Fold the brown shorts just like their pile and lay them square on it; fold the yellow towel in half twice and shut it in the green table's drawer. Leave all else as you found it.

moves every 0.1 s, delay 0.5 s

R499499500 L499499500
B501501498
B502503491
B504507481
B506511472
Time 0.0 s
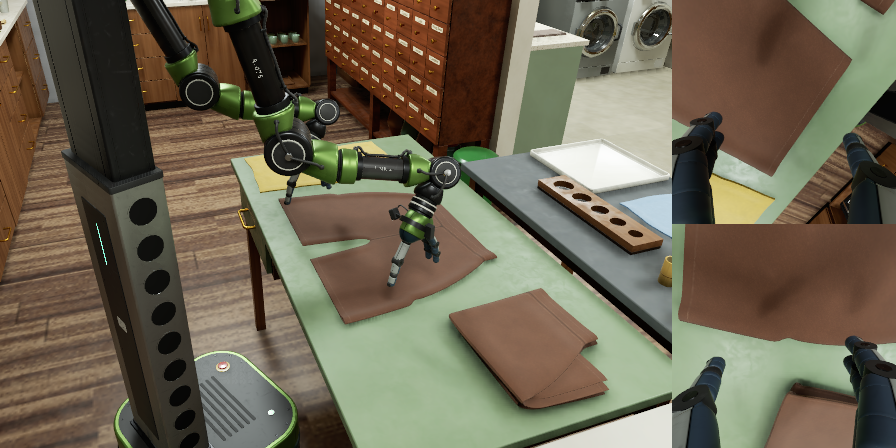C531 R546697523500600500573500568126t500425646i512574647m488574647e475622527 L481697618500600500427500432126t500575645i512426647m488426647e412618613

L498500501 B508514464
B510517456
B511519448
B513522441
B515524435
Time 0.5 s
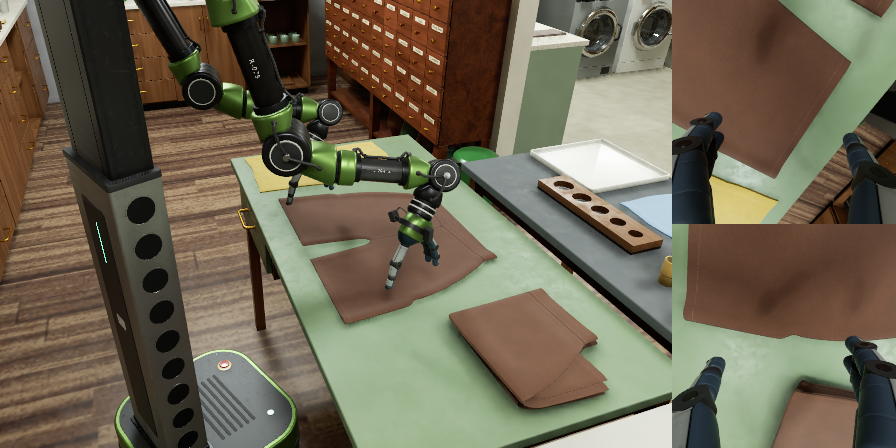C531 R545697519500600500576500565126t500425646i512574647m488574647e474622527 L483697616500600500424500435126t500575645i512426647m488426647e413617614

B517526429
B517527425
B518529422
B519529420
B519530418
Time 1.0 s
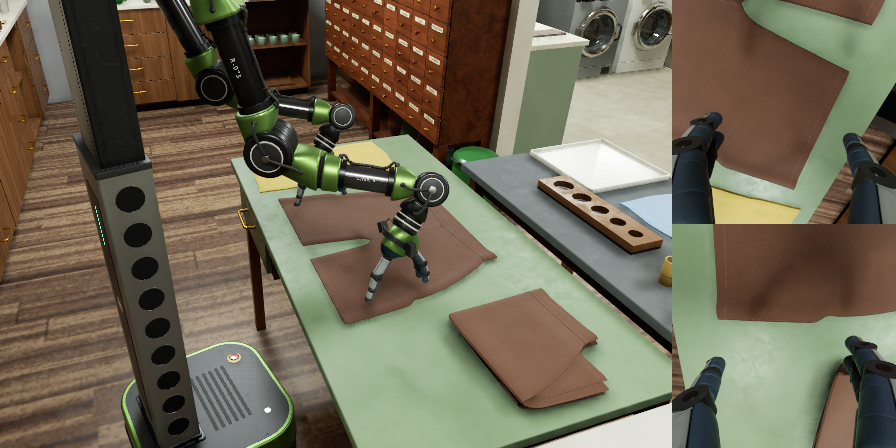C531 R534697504500600500587500550126t500425646i512574647m488574647e467622525 L491697612500600500413500450126t500575645i512426647m488426647e422617622

B519530418
B519529419
B518528422
B517528425
B516526429
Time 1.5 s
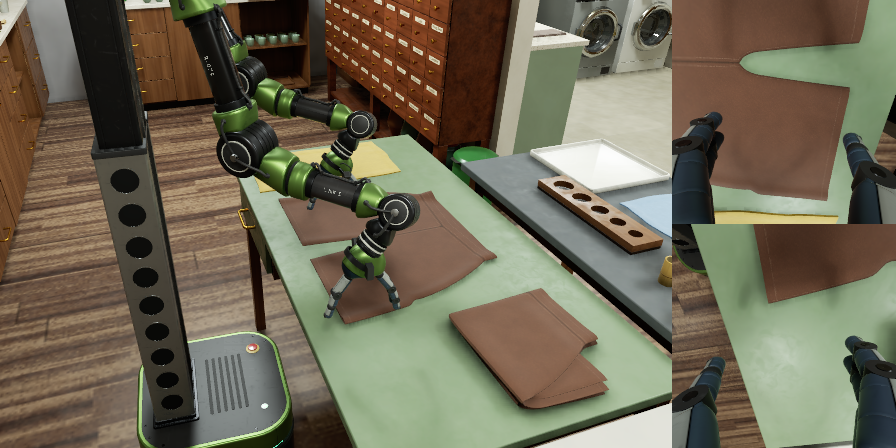C531 R510697484500600500598500520126t500425646i512574647m488574647e452622525 L504697600500600500402500480126t500575645i512426647m488426647e443617632

B515524434
B514522440
B512520447
B510517454
B508514462
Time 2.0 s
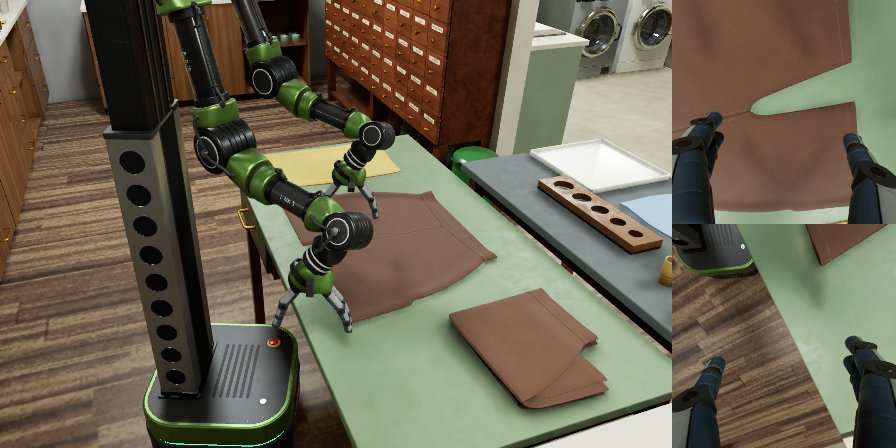C531 R486697474500600500600500493126t500425646i512574647m488574647e442622529 L510697587500600500400500507126t500575645i512426647m488426647e458617634

B506511471
B504507480
B502504490
hold
hold
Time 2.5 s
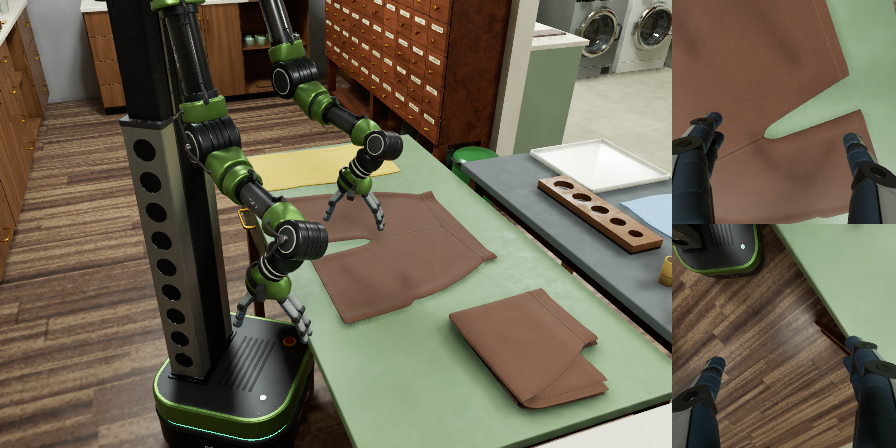C531 R465697471500600500596500472126t500425646i512574647m488574647e433622534 L513697576500600500404500528126t500575645i512426647m488426647e474617632

hold
R508499504498500498500t500503501i500498501m500498501 L505499504500497499500t500499500i500501500m500501500
R518499508495501497500t500507503i500495502m500495502 L512498508500493498500t500497500i500503500m500503500
R531499514492502495500t500502501i500498501m500498501 L522497514500487498500t500495502i500504502m500504502
R541498518489502493500t500507503i500494502m500494502 L528496519500483497500t500497500i500503500m500503500
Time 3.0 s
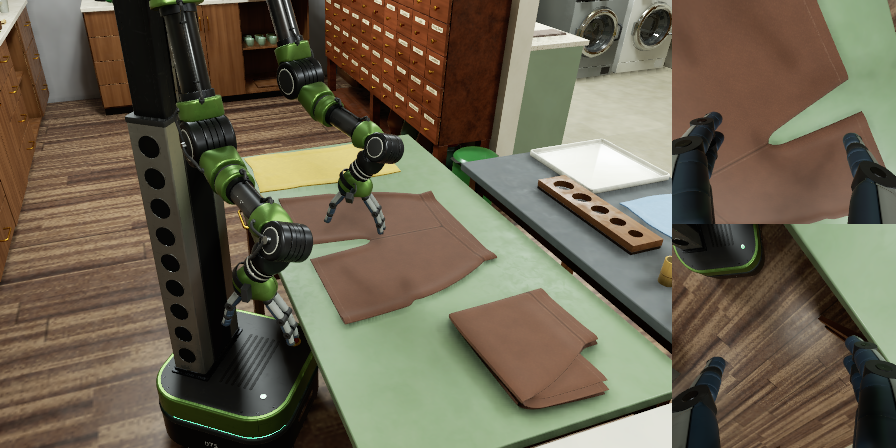C531 R461697471500600500595500468126t500425646i512574647m488574647e431622535 L513697574500600500405500532126t500575645i512426647m488426647e477618632

R546499521488502492500t500500499i500501499m500501499 L531496521500481496500t500496501i500503501m500503501
R548499522488503491500t500504501i500497501m500497501 L531495522500480496500t500490503i500508502m500508502
R548498524489503490500t500497497i500502498m500502498 L531495523500480496500t500498499i500501499m500501499
R547497527491504489500t500500498i500499499m500499499 L531495524500480496500t500496501i500503501m500503501
R545497532492504489500i500499498m500499498 L530496525500480496500t500504497i500498498m500498498
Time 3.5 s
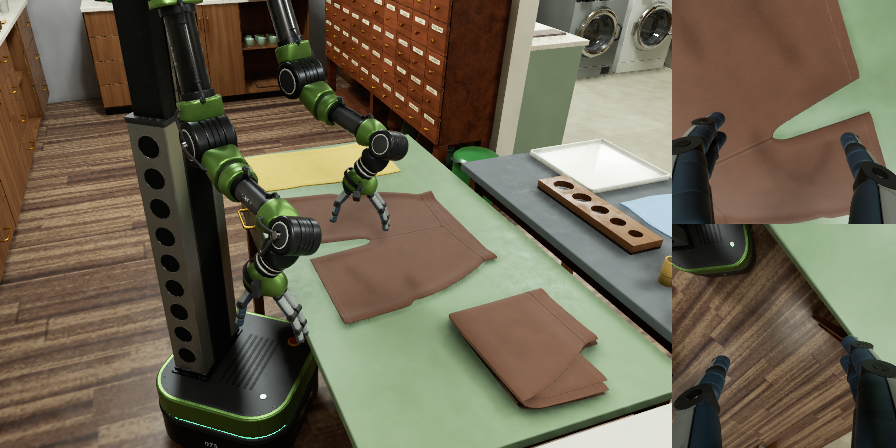C531 R471697474505600492594493467124t500430648i512570648m488570648e432622539 L520696577502600501402502519125t500571647i512429648m488429648e478618634

R543496536493505489500t500503499i500497499m500497499 L528496527501480497500t500501499i500499499m500499499
R540495539494505489500t500504499i500497499m500497499 L527496527501480497500t500493501i500505501m500505501
R538495542495505489500t500504500i500496500m500496500 L525495528501480497500t500497499i500503499m500503499
R536494544496505489500t500504500i500495500m500495500 L524495528500480497500t500497499
R533494546498505489500t500505501i500496501m500496501 L523495528500480498500t500499499i500501499m500501499
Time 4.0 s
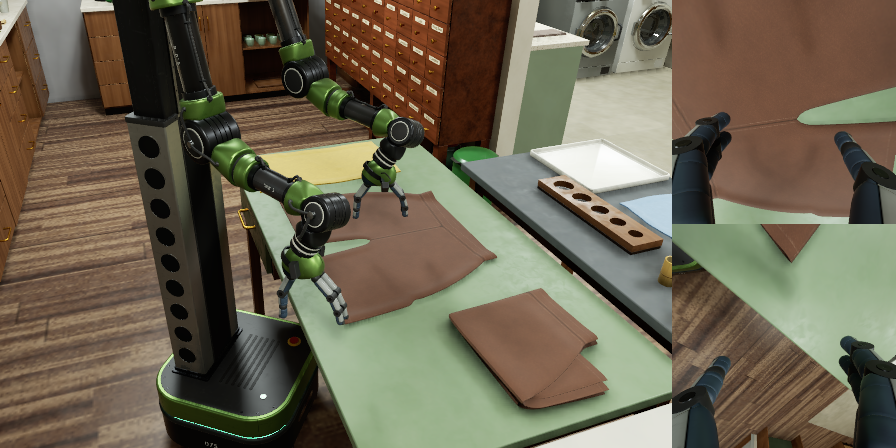C531 R490697483516596477591477465121t500431646i512569647m488569647e432623543 L532695586507600502401507492115t500566647i512434648m488434648e480618638

R530494548499506488500t500513502i500491502m500491502 L522495529500480498500t500497499i500503499m500503499
R527494550500506489500t500504500i500496500m500496500 L521495529501480498500t500496501i500503501m500503501
R524494552501507489500t500502499 L519495529501480498500t500488501i500509501m500509501
R521494553502507490500t500500499i500499499m500499499 L518495528500480498500t500496500i500505500m500505500
R516494554504507491500t500499499i500501499m500501499 L517495528500481498500i500503499m500503499
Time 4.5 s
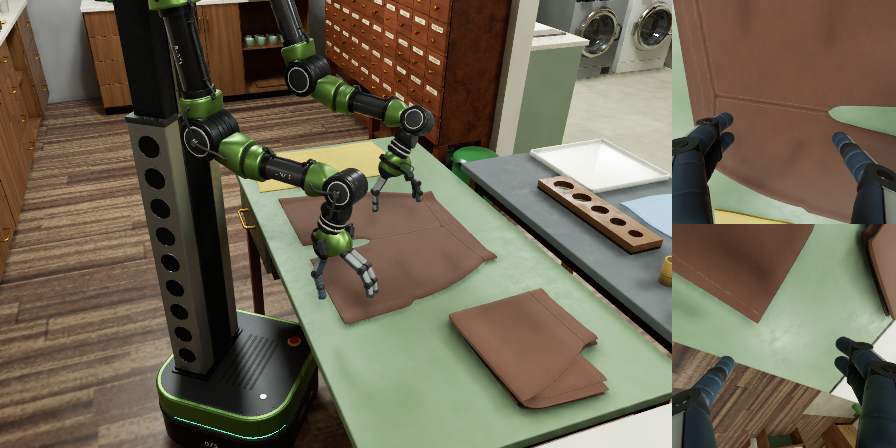C531 R508695499528590467583460461109t500436646i512563647m488563647e430624549 L544693597509599505408511463109t500563646i512437647m488437647e481619643

R513494555505507492500t500506500i500496500m500496500 L516494528500481498500t500500499i500503499m500503499
R509494556505507493500t500502500i500498500m500498500 L514494527500481499500t500496500i500502500m500502500
R507494557506507493500t500504500i500497500m500497500 L513494527500481499500t500489500i500507501m500507501
R503495557507507494500t500511500i500491500m500491500 L512495526499482499500t500498500i500502500m500502500
R500495557508507495500t500504500i500496500m500496500 L511494526499482499500t500493500i500507500m500507500
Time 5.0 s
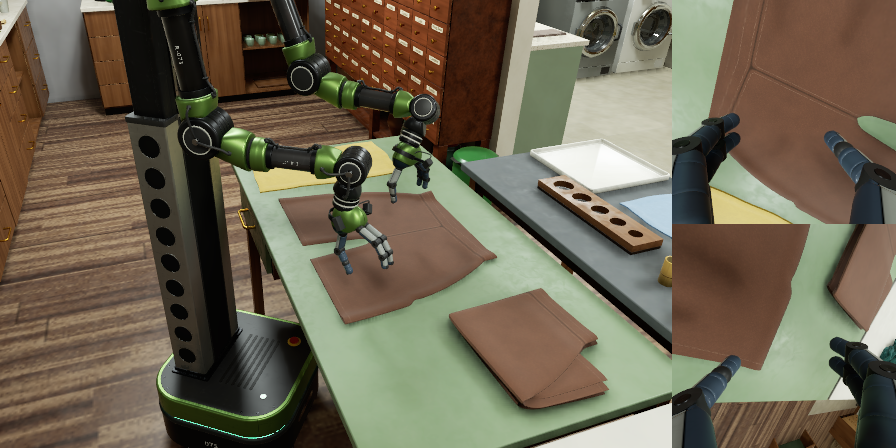C531 R520692524539585463570447452097t500443646i512557647m488557647e427624553 L554691611510599509425513435093t500555646i512445647m488445647e482620648

R497496557508507496500i500496500m500496500 L510494525499482499500t500502500i500502500m500502500
R493496557508507497500t500503500i500497500m500497500 L509494524500483499500t500496500i500502500m500502500
R489496556509507498500t500500499 L508494523499483500500t500491499i500506500m500506500
R484496555510507499500t500505500i500497500m500497500 L507494522499484500500t500498500i500501500m500501500
R481497553510507500500t500501500i500497500m500497500 L506494521499484500500t500493500i500507500m500507500
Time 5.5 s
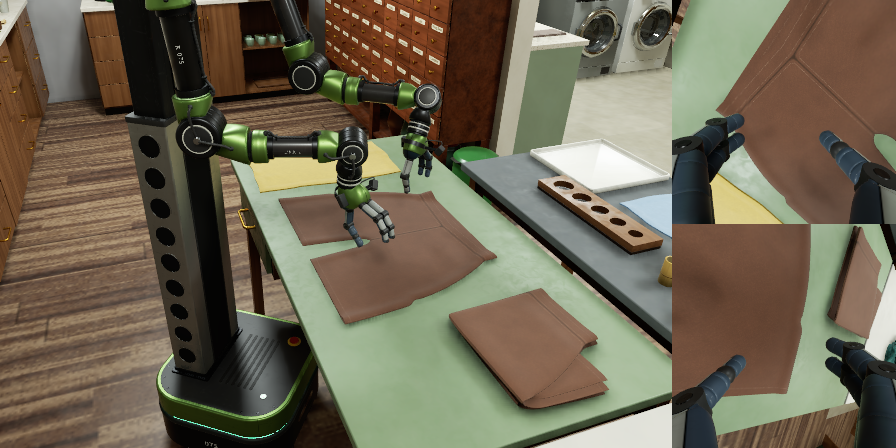C531 R523690546542584465560445441083t500451646i512551647m488551647e424624554 L560689621508599510444513418083t500549646i512449647m488449647e482620652

R479497553510507501500t500505500i500497500m500497500 L506494520499484500500t500502500i500502500m500502500
R478497552510507502500t500511499i500492500m500492500 L505493519499484499500t500502500
R477497552510507503500t500501500i500499500m500499500 L504494518498485500500t500502500i500502500m500502500
R476497551509507504500t500505500i500495500m500495500 L504494517498486500500
R474497550509506505500t500498501i500498500m500498500 L504494516498486500500t500498500i500503500m500503500
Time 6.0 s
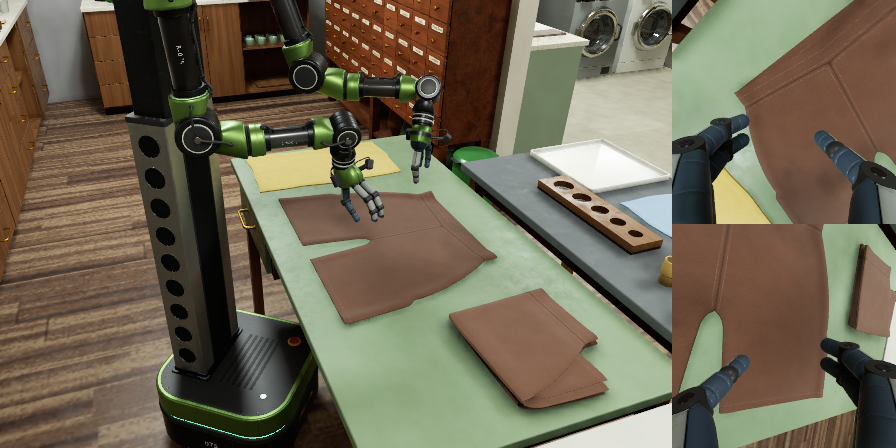C531 R519688571542586471551451429076t500454645i512547647m488547647e422625555 L564687632506599511467512406072t500543646i512454647m488454647e481620655

R470496548509506506500t500499500 L503493515498487500500t500495500i500503500m500503500
R467496546509505507500t500499500i500497500m500497500 L503494515498487500500t500497500i500503500m500503500
R464496544509505507500t500504500 L502494513498487500500t500496499i500504499m500504499
R462497542509505507500t500503500i500497500m500497500 L502493511498487500500t500490499i500508499m500508499
R460496541509506508500t500504500i500497500m500497500 L502493509498488500500t500498500i500502500m500502500
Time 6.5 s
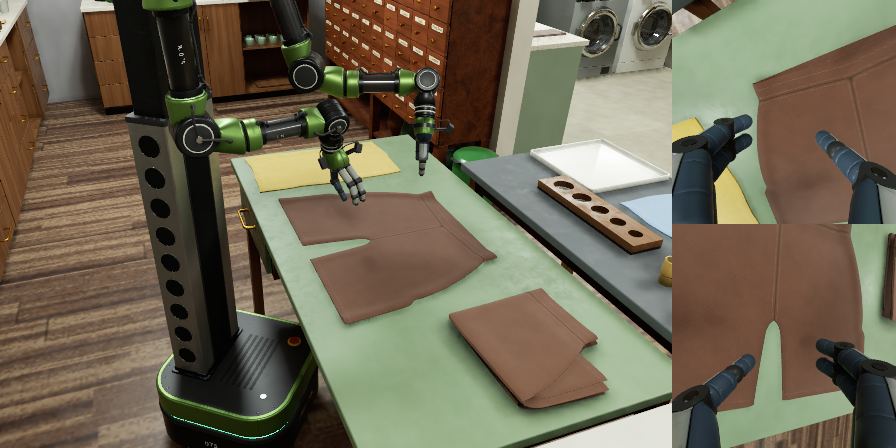C531 R509687596535591479543465417063t500461645i512541647m488541647e420625555 L567684641503600509491509401068t500543646i512458647m488458647e480621658

R459496539508505510500t500508498i500493499m500493499 L502493508498489500500t500493500i500505500m500505500
R459495538507505511500t500502500i500498500m500498500 L501494507497489500500t500502500i500500501m500500501
R457495536506504512500t500506499i500495499m500495499 L501494506497489500500t500500501
R455495535506504512500t500498501i500499500m500499500 L501493505497490500500t500501500i500501500m500501500
R455495532506504511500t500500501 L501493504497490500500i500501500m500501500
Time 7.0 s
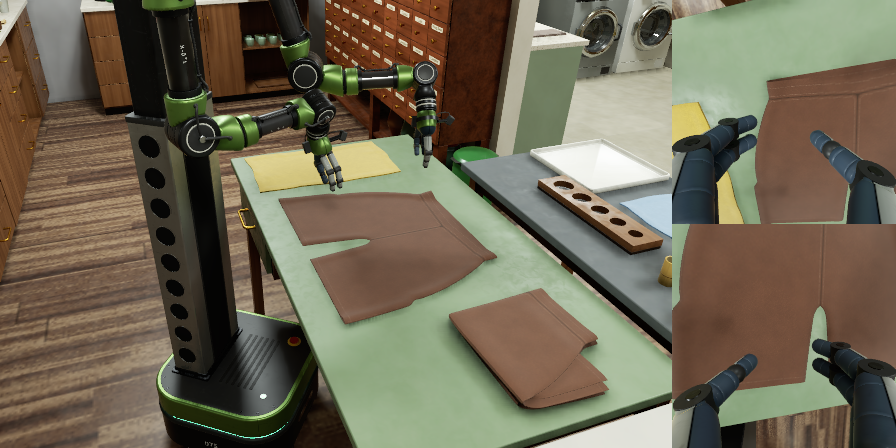C531 R493686616523597488539480410059t500463646i512538647m488538647e418625554 L568682646501600506511506401053t500534645i512465646m488465646e479621660

R460495526505504509500t500498501 L500494503498492500500t500496499i500504499m500504499
R469496519504503507500 L499496502499494500500t500499500i500501500m500501500
R481497511 L499497500499496500500
hold
R497499501501500501500 Lt500501500
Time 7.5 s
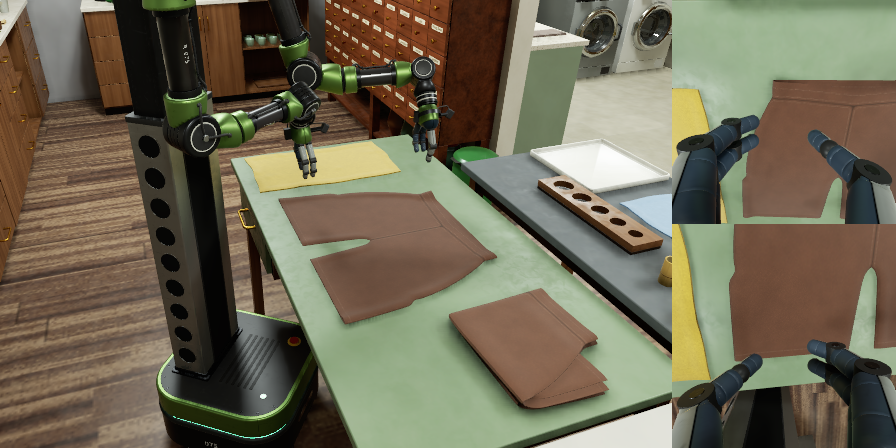C531 R477684630508600495535493407049t500467645i512533646m488533646e418625554 L569679649500600502525502403052t500535646i512465647m488465647e478621660

hold
R499500499
hold
hold
R498499499
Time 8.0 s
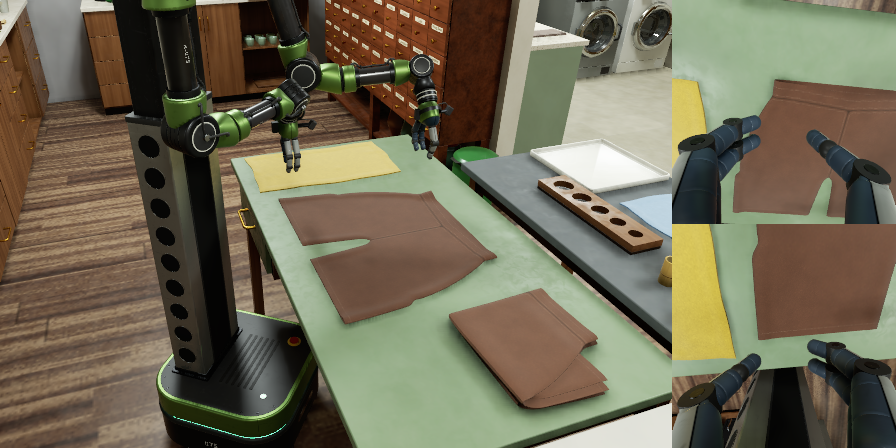C531 R467683637500600499532499405051t500466646i512533646m488533646e418625553 L569678649500600500532500405050t500533645i512467647m488467647e477622661

L498498499
hold
R498500499
hold
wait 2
R499502499 L499501500
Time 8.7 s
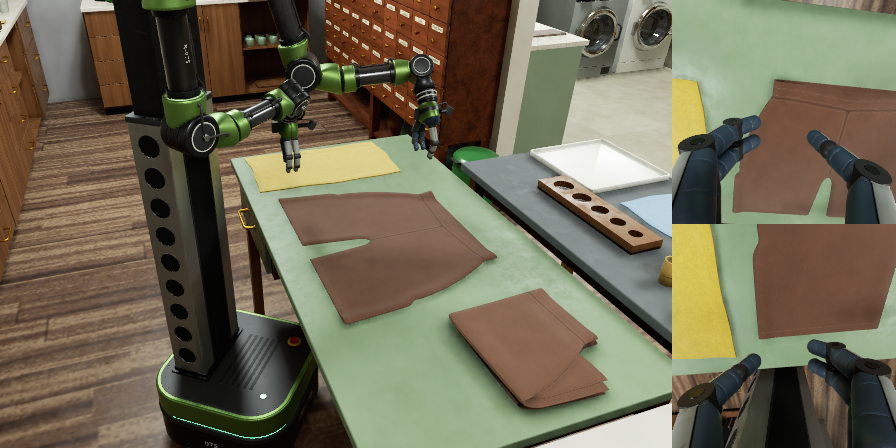C531 R466683637500600500532500405051t500466646i512533646m488533646e418625553 L569678649500600500532500405050t500534645i512467647m488467647e477622661

R499507499e500508500 L499507500e500508500
R499516500e500517500 L499516500e500517500
R499525500e500524500 L498524499e500524500
R499531500e500526501 L499530499e500526500
R499530500e500526500 L499529499e500526500
R499528499e500526500 L499527500e501526500
R499525499e500526500 L499525500e500526500
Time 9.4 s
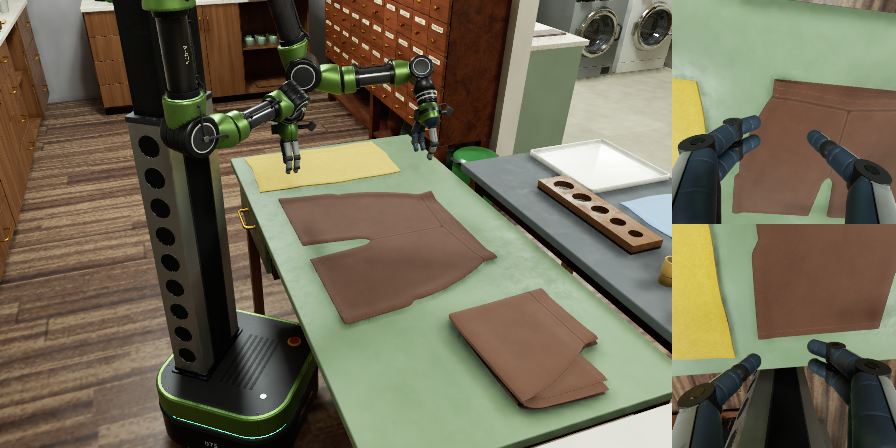C531 R466685637500600500532500405051t500466646i512533646m488533646e418625553 L569680649500600500532500405050t500534645i512467647m488467647e477622661

R499525499e500526500 L498525500e500526500
R499525500e500526500 L499524499e500526500
R499521500e500526500 L499521499e500526500
R499514500e500521500 L499513499e501521500
hold
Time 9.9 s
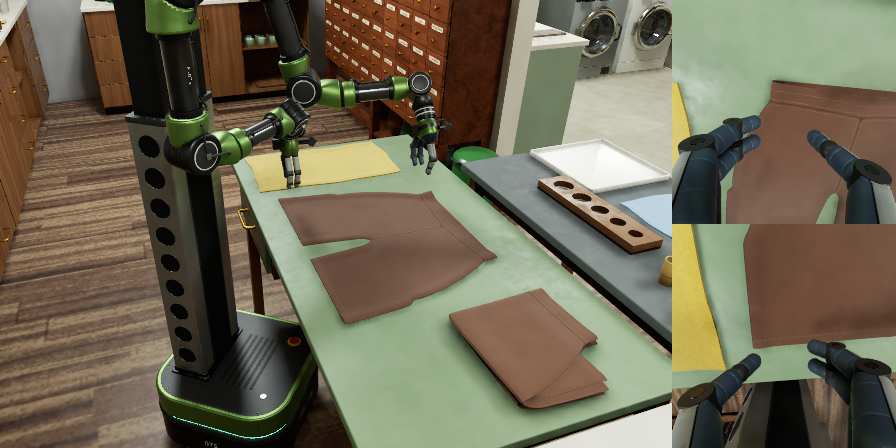C531 R466697637500600500532500405051t500466646i512533646m488533646e418636553 L569692649500600500532500405050t500534645i512467647m488467647e477633661

hold
hold
L499501500
R499502502 L500503501
R499504504 L501507501
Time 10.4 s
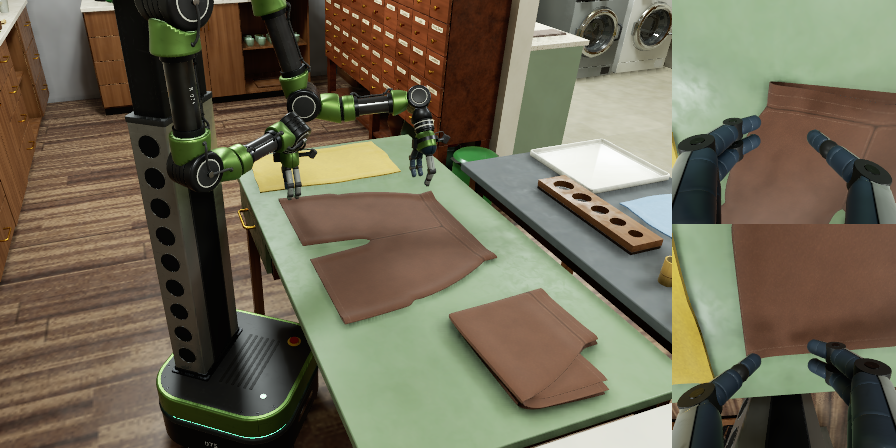C531 R466706637500600500532500405051t500466646i512533646m488533646e418648553 L569701649500600500532500405050t500534645i512467647m488467647e477645661

R499508508 L503512502
R499510511 L504516503
R499512513 L505519504
R499512513 L505519504501500500500
R499513513 L505519504
R499512513 L505518504
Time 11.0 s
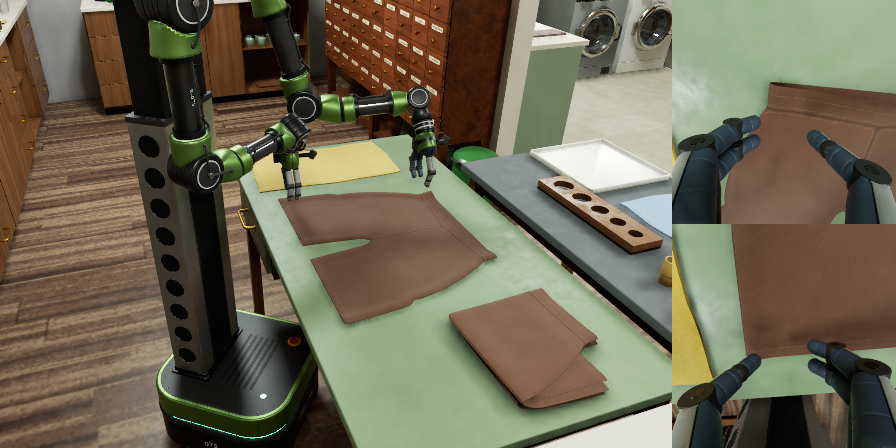C531 R466707638500600500532500405051t500466646i512533646m488533646e418648554 L569703649500600500532500405050t500534645i512467647m488467647e478645661

R498510511 L504516504
R498508508 L503512503
R499504505
L500502500
R499500500
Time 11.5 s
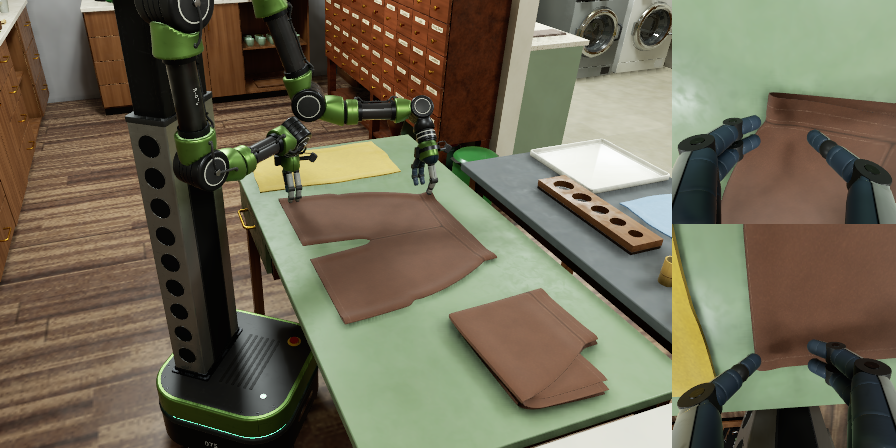C531 R466712643500600500532500405051t500466646i512533646m488533646e421648557 L572710651500600500532500405050t500534645i512467647m488467647e481644661

hold
hold
R499501499 L499501500
R499504500 L499504500
R499506500 L499506500
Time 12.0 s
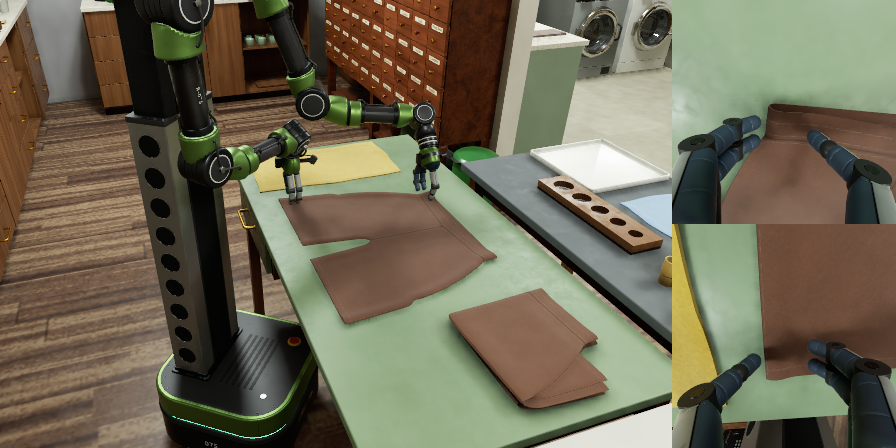C531 R466715646500600500532500405051t500466646i512533646m488533646e423648560 L573715652500600500532501405050t500534645i512467647m488467647e483643662

R499507500 L499507499
R499506499 L499506499
R499505499 L498505499
R499503499 L498503499
R499503499
R499502499
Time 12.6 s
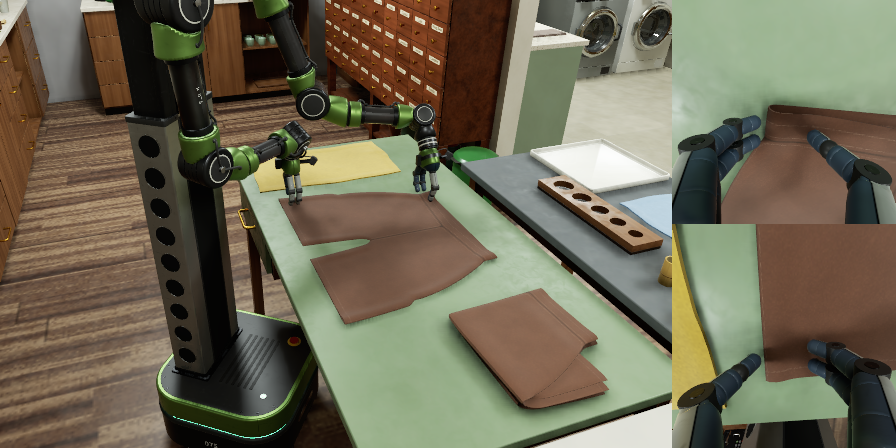C531 R466717647500600500532500405051t500466646i512533646m488533646e423648560 L573717652500600501532501405050t500534645i512467647m488467647e484643662

Ri500500501 Lt500501501
Rm500500501
Lt500502501
L498502500
hold
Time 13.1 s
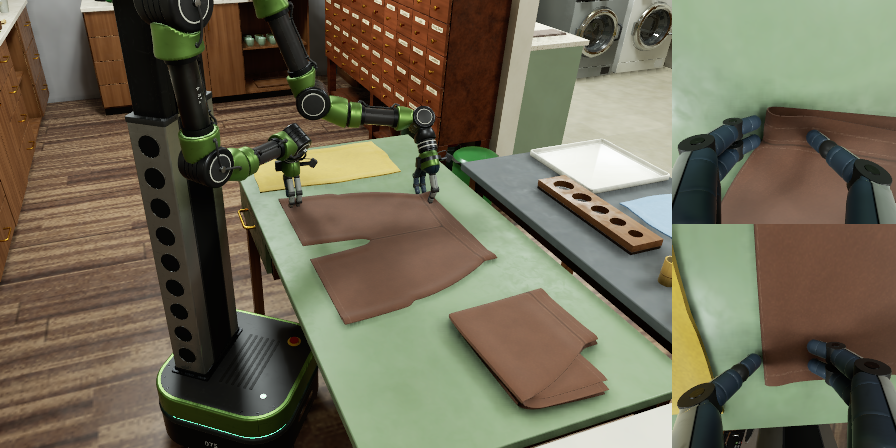C531 R466718646500600499532500405050t500466646i512533646m488533646e423648560 L573718652500600500532500405049t500533645i512467647m488467647e484643662

hold
Rt500503499i500498500m500498500 Lt500498500i500502500m500502500
R499501498t500507498i500495499m500495499 L499501498t500493499i500506499m500506499
R500501497t500501500i500499500m500499500 Lt500486497i500511498m500511498
R500501497t500507499i500494499m500494499 L499502497t500478494i500517496m500517496
R500501497t500502501i500498501m500498501 L499501498t500478493i500516496m500517496
Ri500496501m500496501 L499501497t500485495i500512497
R499501497t500507498i500494499m500494499 L500500497t500494499i500507499m500507499
R500502496t500517495i500487497m500487497 L500500497t500501502i500501501m500502501
R500502496t500523492i500482495m500482495 L501501497t500503503i500499502m500500502
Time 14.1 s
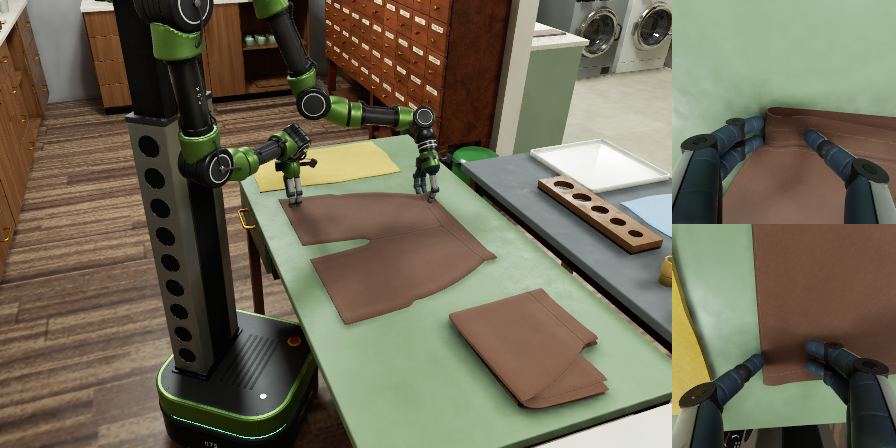C531 R467718646500600499532500405044t500470645i512531646m488531646e423648560 L574718652500600500532500405035t500526644i512474646m488474646e484643662

R500501496i500484496m500484496 L500501497t500507504i500496502m500496502
Rt500512496i500488497m500488497 L500502497t500511505i500494503m500494503
R500501497t500505499i500493499m500494499 L500502497t500512505i500494503m500493503
R500501497t500502501i500496500m500496500 L500502496t500505503i500498501m500498501
R500502497t500501501i500497500m500497500 Lt500498500i500503499m500503499
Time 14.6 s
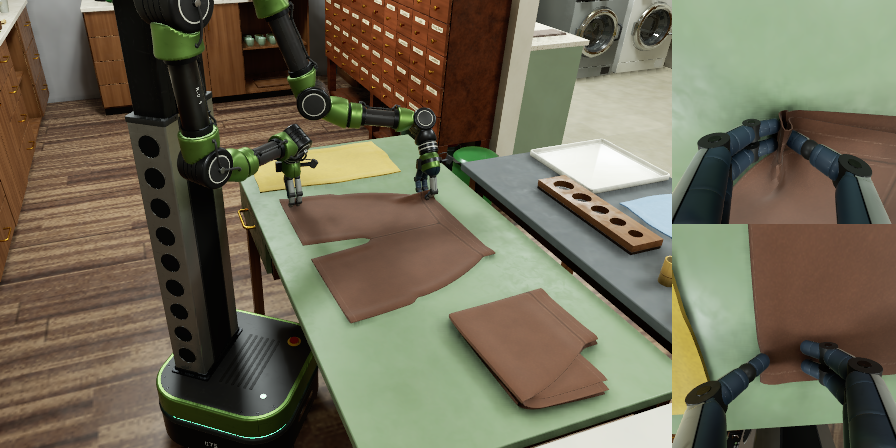C531 R467718645500600500532500405028t500479643i512524645m488524645e422648560 L574719651500600500532501405006t500510640i512487643m488487643e484643661

R500502497t500503500i500496499m500495499 L499503496t500490497i500510497m500510497
R500502497t500503500i500496499m500495499 L499502496t500484493i500515495m500516495
R500502496t500508497i500492498m500492498 L499501497t500485493i500514495m500515495
R500502496t500509496i500491497m500491497 L500500497t500488495i500511496m500512496
R500502496t500510495i500490496m500490496 L500501497m500512496
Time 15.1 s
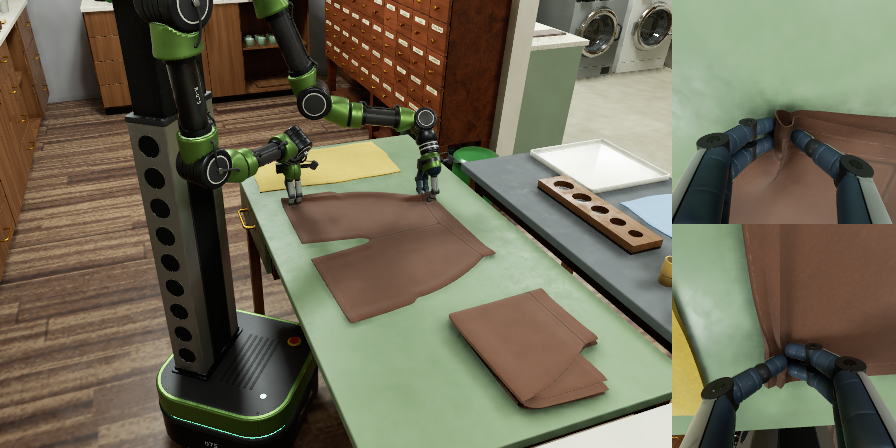C531 R467719644500600500532500405000t500494639i512510643m488510643e422648559 L574718650500600500532500405017t500516644i512482646m488482646e485642661

R500502496t500511495i500490496m500489496 L500501497i500510496
R500502495 L500501497t500489495i500511496
L500501496m500512495
R499502496 Li500512496
Rt500512495 L500502498t500489495m500513495
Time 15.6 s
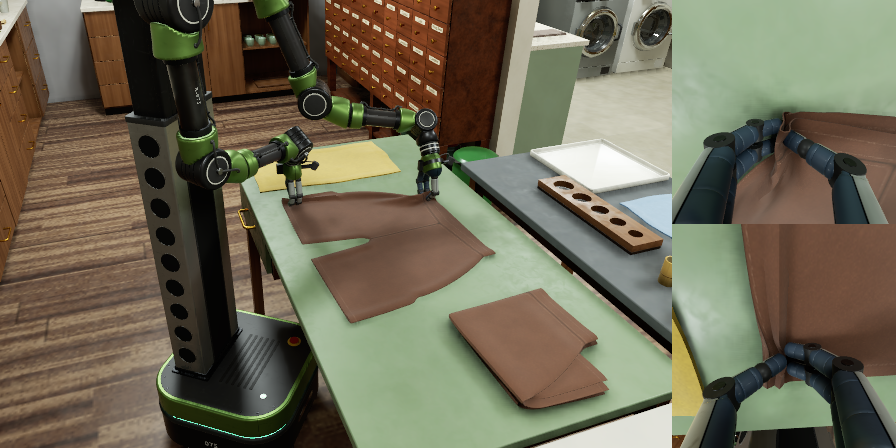C531 R468719643500600500532500405000t500494640i512509644m488510644e422648558 L575719648500600500532501405000t500506640i512490644m488490644e485642661

Li500512495
R499503498i500489496 L499501499
Rm500489495 Lt500488495i500512495
hold
hold
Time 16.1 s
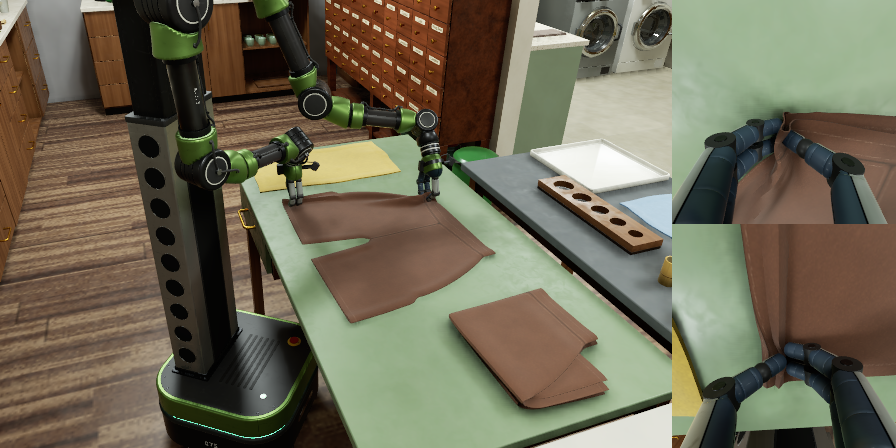C531 R468719642500600500532500405000t500494641i512509644m488509644e422648558 L575719647500600501532501405000t500506641i512490644m488490645e486642660

R499499496501501500500t500512494m500488495 L500498497501501500500t500488494m500514494
R500494494503501501500 L500494496502502501500i500513494
R501486492504502501500 L501489493503502501500
R502479490504502501500i500489495 L502485492504502501500
R503475488506503501500t500512494 L502485491506502502500
R503475486507503502500 L502486491508503502500
R504476485508504502500 L501488491508503502500
